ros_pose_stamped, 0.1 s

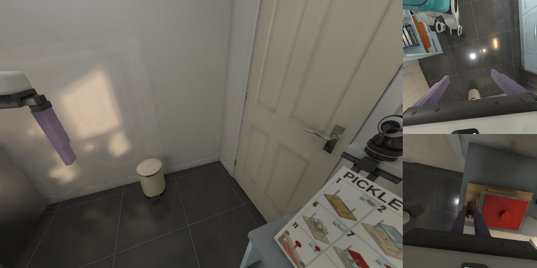R 500 -506 98, 0 0 -100, -90 -43 0, 22. L 361 356 331, 0 0 -100, -29 96 0, 128. Base. Camera 160 3 523, 86 3 -51, 3 -100 0
right_pose: {position: {x: 0.5004, y: -0.5056, z: 0.0977}, orientation: {x: -0.845, y: 0.534, z: -0.001, w: 0.001}}
right_gripper: {position: 0.0216}
left_pose: {position: {x: 0.3611, y: 0.3561, z: 0.3308}, orientation: {x: -0.147, y: 0.989, z: 0.000, w: 0.001}}
left_gripper: {position: 0.1280}
base: {forward: 0.0000, left: 0.0000, turn_left: 0.000}

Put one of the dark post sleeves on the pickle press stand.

right_pose: {position: {x: 0.5004, y: -0.5054, z: 0.0979}, orientation: {x: -0.845, y: 0.534, z: -0.001, w: 0.001}}
right_gripper: {position: 0.0356}
